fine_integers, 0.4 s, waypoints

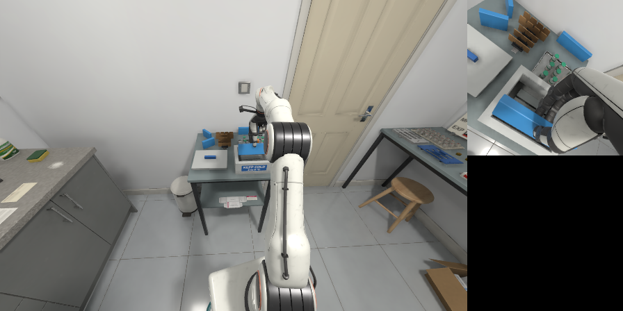R 722 -180 204, -35 8 -93, 91 -19 -36, 14, tips 21 48 177, 34 84 178, 8 84 178, -14 61 79, -31 59 72. Base. Camera 24 133 757, 73 -20 -65, -26 -97 0
72192,-17979,20422,-21987,-17863,3182,1415,2121,4826,17651,3404,8360,17830,848,8382,17799,-1405,6121,7948,-3098,5913,7227,0,0,0

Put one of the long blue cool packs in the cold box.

71893,-18511,14449,-22003,-17767,3020,0,2341,7272,16861,3175,7099,17406,778,7097,17207,-1424,6161,7912,-3046,5908,7233,0,0,-2
